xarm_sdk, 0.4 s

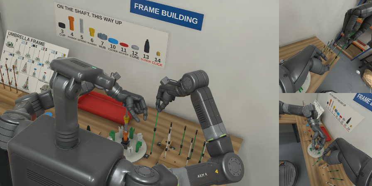R 460 -99 380, -21 20 -96, 70 71 -1, 0, tips 15 41 124, 16 55 125, 6 45 63, -10 42 56, -22 42 51. L 468 -24 291, -48 -65 -58, -84 54 9, 7, tips 15 -31 124, 16 -62 126, 6 -44 75, -10 -40 66, -22 -39 60. Base. Camera -572 -457 1247, 74 32 -59, 44 -90 6
right.set_servo_cartesian([459.7, -99.3, 380.0, -179.6, -16.8, 135.5])
right.set_gripper_position(0)
right.move_thumb(15.0, 41.2, 124.0)
right.move_index(16.2, 55.0, 125.1)
right.move_middle(6.4, 45.3, 62.9)
right.move_ring(-10.1, 42.3, 56.3)
right.move_little(-21.9, 42.1, 51.0)
left.set_servo_cartesian([467.7, -24.4, 291.0, 171.4, -53.9, -116.0])
left.set_gripper_position(65)
left.move_thumb(15.5, -30.7, 124.2)
left.move_index(15.7, -62.5, 125.8)
left.move_middle(6.4, -43.5, 74.8)
left.move_ring(-9.9, -40.1, 66.5)
left.move_little(-21.6, -38.7, 59.6)
base.move(0.0, 0.0, 0.0)

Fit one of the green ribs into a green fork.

right.set_servo_cartesian([460.8, -50.8, 380.3, -180.1, -17.0, 141.9])
right.move_thumb(16.2, 51.3, 120.8)
right.move_index(17.4, 46.1, 122.0)
right.move_middle(6.4, 45.2, 62.7)
right.move_ring(-10.6, 41.7, 56.8)
right.move_little(-21.6, 42.1, 51.1)
left.set_servo_cartesian([467.8, -23.3, 290.9, 171.5, -53.8, -115.9])
left.set_gripper_position(66)
left.move_thumb(15.4, -30.9, 124.2)
left.move_index(15.6, -62.7, 125.9)
left.move_middle(6.3, -44.2, 74.3)
left.move_ring(-10.0, -40.1, 66.6)
left.move_little(-21.4, -38.7, 59.6)
